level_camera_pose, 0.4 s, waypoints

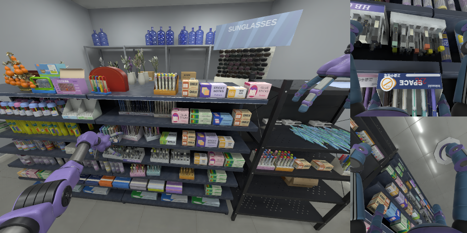R 586 158 423, 0 100 0, -99 0 -16, 195, tips 0 -110 179, 109 0 179, 0 109 179, -109 0 179. L -534 617 770, -2 70 71, -70 50 -51, 195, tips 0 123 170, 123 0 171, 0 -123 170, -124 0 171. Camera 1562, 0 43 90, 100 0 0
R646539356500600500401500484195t500500500i500500500m500500500r500500500 L367654442498570571430550449195t500500500i500500500m500500500r500500500

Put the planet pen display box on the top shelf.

L367654442498570571431550448195t500489508i487500508m500510507r514500508
